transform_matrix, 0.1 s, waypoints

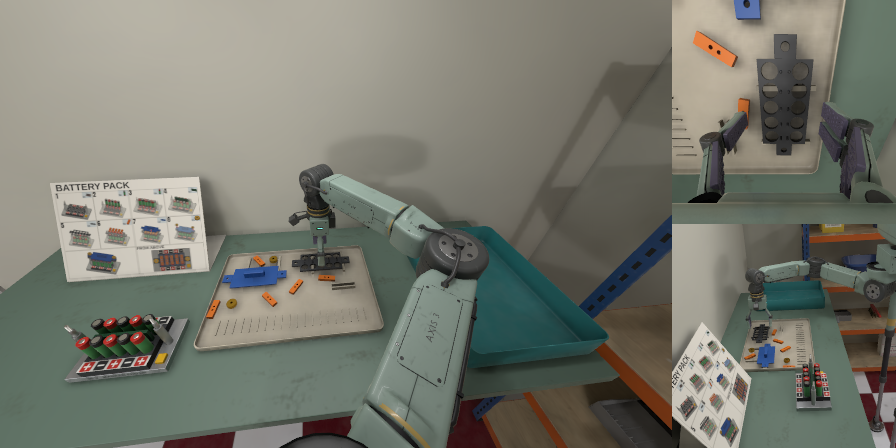R 791 -28 64, 0 0 -100, 100 -2 0, 90. Base. Camera 243 -11 561, 81 -10 -58, -12 -99 0
matrix: 0.018 1.000 0.001 0.791 1.000 -0.018 0.001 -0.028 0.001 0.001 -1.000 0.064; gripper: 0.090
base: 0.000 0.000 0.000

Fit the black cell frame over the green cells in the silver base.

matrix: 0.019 1.000 0.003 0.791 1.000 -0.019 0.015 -0.028 0.015 0.003 -1.000 0.051
base: -0.001 0.000 0.000
